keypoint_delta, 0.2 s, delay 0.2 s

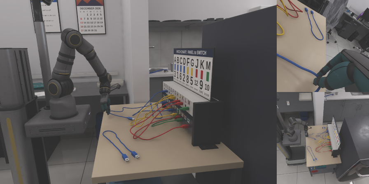R -185 357 1010, 20 98 -5, -25 0 -97, 0, tips 13 32 105, 14 46 106, 5 37 61. Base. Camera 394, -1 23 97, 100 3 0

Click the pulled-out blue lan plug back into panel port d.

R494512501501499500500499500t500502499i500497499m500500499 B500500500
